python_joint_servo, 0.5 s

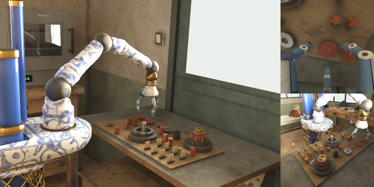R joints -17 48 -25 77 22 61 -84, 617 23 89, -1 1 -100, 30 95 0, 93, tips 0 -56 147, 47 27 147, -47 27 147. Torso joints 531. Base. Camera -486 -1284 583, 60 76 -23, 79 -61 5
arm.servo_j([-0.303, 0.837, -0.441, 1.338, 0.379, 1.058, -1.468])
arm.gripper.move(0.093)
arm.move_thumb(0.000, -0.056, 0.147)
arm.move_index(0.047, 0.027, 0.147)
arm.move_middle(-0.047, 0.027, 0.147)
torso.move(0.531)
base.move(0.000, 0.000, 0.000)

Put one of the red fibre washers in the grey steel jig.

arm.servo_j([-0.291, 0.893, -0.420, 1.308, 0.397, 1.018, -1.457])
arm.gripper.move(0.095)
arm.move_index(0.048, 0.027, 0.147)
arm.move_middle(-0.048, 0.027, 0.147)
